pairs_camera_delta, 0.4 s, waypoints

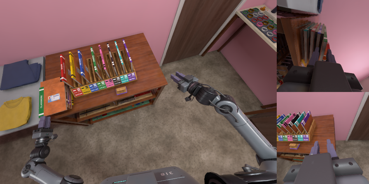R 224 -100 611, -44 -58 69, 87 -46 18, 28. L -631 179 682, -18 -92 35, 0 -36 -93, 28. Base. Camera 789, 0 -36 -93

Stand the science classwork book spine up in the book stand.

R: position x=+0 y=-1 z=+0 rotation rx=+0.1 ry=+0.0 rz=+0.0 | L: position x=-7 y=-18 z=+7 rotation rx=-0.2 ry=+0.0 rz=-0.1 | base forward=+0 left=+0 turn_left=+0.0
